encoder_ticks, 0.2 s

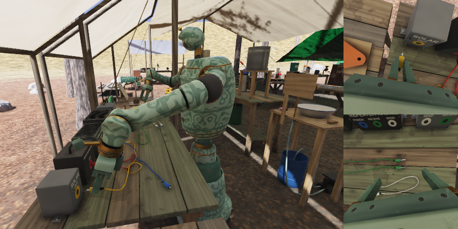R joints 22 72 -8 137 105 -107 68, 396 -324 182, 37 11 -92, 24 -97 -2, 110. L joints 99 66 -114 67 116 -56 13, 568 553 94, 40 0 -92, 0 -100 0, 13. Torso joints 339. Base. Camera 427 1017 447, -19 -94 -29, -98 20 -1
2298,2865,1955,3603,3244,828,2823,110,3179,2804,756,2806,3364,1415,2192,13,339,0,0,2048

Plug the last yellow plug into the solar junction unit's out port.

2298,2865,1955,3603,3244,828,2823,110,3178,2804,756,2807,3363,1416,2192,0,339,0,0,2048
